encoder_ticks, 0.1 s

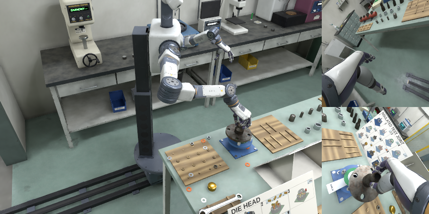R joints 57 93 -73 119 48 -56 68, 459 -476 1000, 0 0 -100, 90 -43 0, 24, tips 14 27 124, 22 67 125, 4 65 125, -10 43 56, -22 41 51. L joints 19 44 -14 129 42 -89 23, 478 243 1015, 0 0 -100, -97 26 1, 96, tips 15 12 123, 21 -106 124, 4 -106 125, -13 -107 122, -28 -104 102. Torso joints 773. Base. Camera 72 -1501 1906, -3 79 -61, 100 3 -1
2699,3111,1216,3406,2596,1409,2819,24,14,27,124,22,67,125,4,65,125,-10,43,56,-22,41,51,2261,2551,1889,3511,2531,1030,2311,96,15,12,123,21,-106,124,4,-106,125,-13,-107,122,-28,-104,102,773,0,0,2048

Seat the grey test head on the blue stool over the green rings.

2700,3070,1224,3411,2575,1370,2846,10,17,69,104,20,43,116,5,43,114,-10,43,56,-21,41,52,2255,2554,1894,3514,2533,1034,2311,96,15,12,123,21,-106,124,4,-106,125,-13,-107,122,-28,-104,102,774,0,0,2048
